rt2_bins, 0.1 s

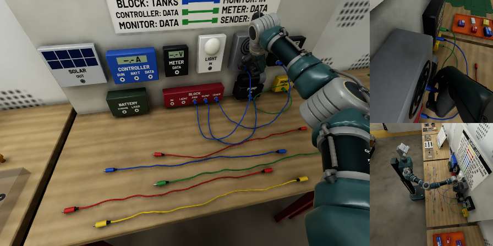R 736 -417 179, 47 33 -82, -6 -91 -41, 5, tips 14 32 106, 18 60 108, 6 45 63, -10 43 55, -22 42 51. Base. Head -12 45. Camera 134 -22 522, 69 -14 -71, -21 -98 0

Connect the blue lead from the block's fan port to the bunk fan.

0 121 124 134 127 128 129 213 129 126 128 128 132 128 128 127 131 128 127 130 129 127 130 128 128 128 128 128
